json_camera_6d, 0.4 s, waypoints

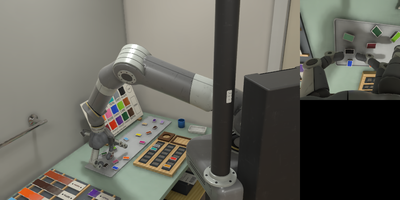R -205 282 1367, 9 89 45, 48 -44 76, 31, tips 0 -28 158, 30 125 157, 0 26 160, -30 125 157. Base. Camera 843, -6 -91 -41
{"arm": {"position": [-0.205, 0.282, 1.367], "rotation": [-0.870, -0.154, 0.468, 0.485, -0.436, 0.758], "gripper": 0.031, "thumb": [0.000, -0.028, 0.158], "index": [0.030, 0.125, 0.157], "middle": [0.000, 0.026, 0.160], "ring": [-0.030, 0.125, 0.157]}, "base": [0.000, 0.000, 0.000]}

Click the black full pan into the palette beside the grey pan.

{"arm": {"position": [-0.203, 0.294, 1.374], "rotation": [-0.870, -0.156, 0.467, 0.485, -0.435, 0.759], "gripper": 0.031, "thumb": [0.000, -0.028, 0.157], "index": [0.030, 0.124, 0.158], "middle": [0.000, 0.026, 0.159], "ring": [-0.030, 0.124, 0.157]}, "base": [0.000, 0.000, 0.000]}
